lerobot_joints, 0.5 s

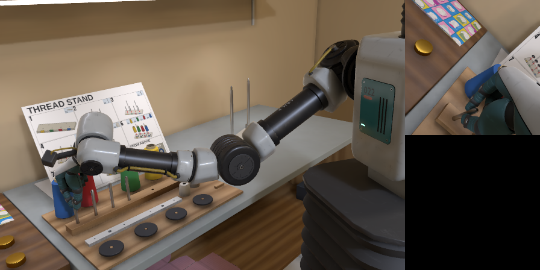R joints 55 -2 55 -30 -83 50, 673 -287 82, 0 0 -100, 63 -77 0, 0, tips 16 37 124, 16 56 126, 6 44 68, -9 41 61, -21 40 54. Torso joints 332. Base. Camera 544 548 523, -22 -92 -34, -97 25 -5
{"j1.pos": 54.5, "j2.pos": -2.4, "j3.pos": 54.9, "j4.pos": -30.1, "j5.pos": -82.7, "j6.pos": 49.7, "grip.pos": 0, "thumb_x.pos": 15.5, "thumb_y.pos": 36.8, "thumb_z.pos": 124.4, "index_x.pos": 16.2, "index_y.pos": 55.9, "index_z.pos": 125.6, "middle_x.pos": 6.3, "middle_y.pos": 43.8, "middle_z.pos": 67.7, "ring_x.pos": -9.5, "ring_y.pos": 40.7, "ring_z.pos": 60.6, "little_x.pos": -21.4, "little_y.pos": 40.2, "little_z.pos": 54.4, "t1.pos": 332.3, "forward.pos": 0.0, "left.pos": 0.0, "turn_left.pos": 0.0}

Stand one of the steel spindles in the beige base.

{"j1.pos": 57.2, "j2.pos": -2.1, "j3.pos": 57.2, "j4.pos": -29.8, "j5.pos": -87.1, "j6.pos": 47.0, "grip.pos": 0, "thumb_x.pos": 16.2, "thumb_y.pos": 41.5, "thumb_z.pos": 123.2, "index_x.pos": 16.3, "index_y.pos": 51.3, "index_z.pos": 124.1, "middle_x.pos": 6.3, "middle_y.pos": 43.7, "middle_z.pos": 67.4, "ring_x.pos": -9.5, "ring_y.pos": 40.9, "ring_z.pos": 60.6, "little_x.pos": -21.0, "little_y.pos": 40.2, "little_z.pos": 54.1, "t1.pos": 332.3, "forward.pos": 0.0, "left.pos": 0.0, "turn_left.pos": 0.0}
